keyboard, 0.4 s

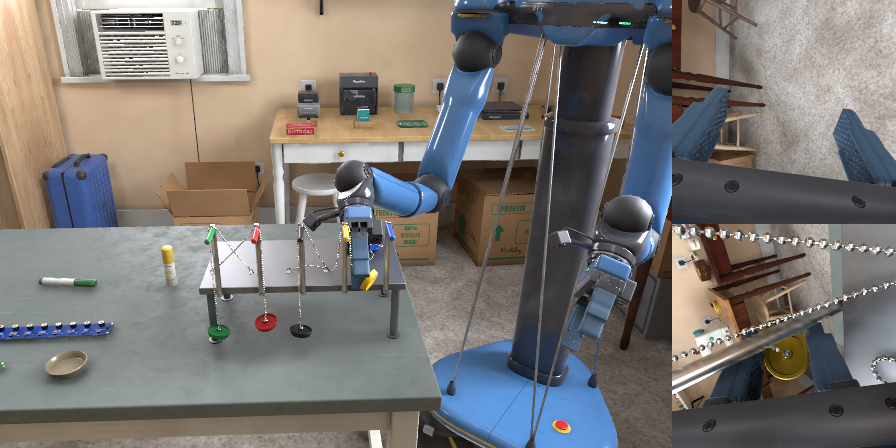R 41 469 837, 3 53 -85, -2 85 53, 39. L 378 499 703, -48 64 -59, 12 72 68, 94. Camera 636, 0 40 92, 100 0 0

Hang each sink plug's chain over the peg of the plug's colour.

R> f1 z15
